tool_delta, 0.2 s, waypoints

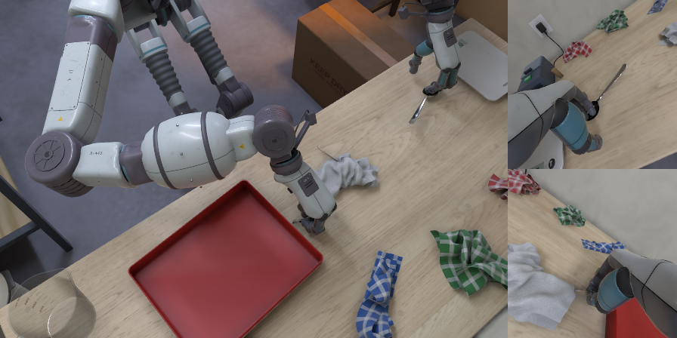R 125 917 408, 0 100 0, 61 0 -80, 0, tips 20 48 152, 29 65 154, 5 64 154. L 458 909 813, -11 99 13, -61 -17 78, 46, tips 21 -25 154, 30 -92 155, 5 -91 155. Base. Camera 1790, 0 87 50, 100 0 0

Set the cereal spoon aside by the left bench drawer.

R500500500t502520492i500484493m501494496 L499500502499500500501t500500500i501500500m500499500 B500500500
